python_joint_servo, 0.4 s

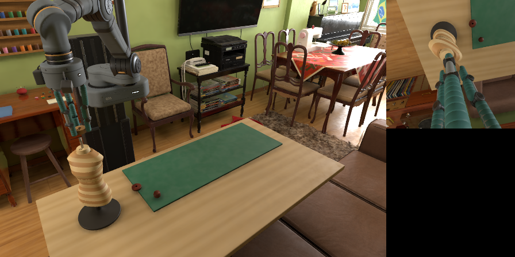R joints -22 66 29 75 -27 93 75, 492 -220 1163, -1 1 -100, -55 84 2, 32. Torso joints 865. Base. Camera 1221 -324 1526, -71 51 -49, 58 81 -1
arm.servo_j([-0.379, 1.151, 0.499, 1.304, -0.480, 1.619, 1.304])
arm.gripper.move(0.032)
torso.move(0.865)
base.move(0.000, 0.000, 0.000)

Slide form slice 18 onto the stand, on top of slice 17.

arm.servo_j([-0.389, 1.171, 0.523, 1.310, -0.465, 1.572, 1.348])
arm.gripper.move(0.024)
